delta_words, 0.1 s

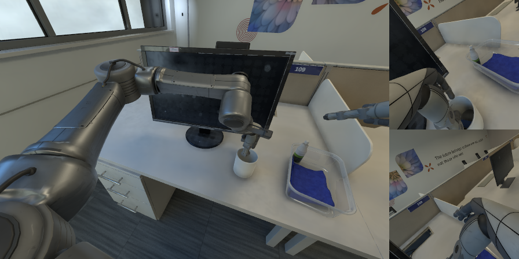R 388 187 313, -19 50 84, 98 3 20, 104, tips 9 -10 133, 25 112 135, 7 113 135, -11 113 131. L 203 388 375, 9 99 -8, -66 -1 -75, 14, tips 16 -29 122, 18 -73 123, 7 -47 80, -11 -43 71. Camera 507, 0 61 79, 100 0 0

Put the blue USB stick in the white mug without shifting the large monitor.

R right 0 tipaway 0 L right 6 up 36 away 7 tipaway 0 close 1t499500500i500500500m500500500r500500500
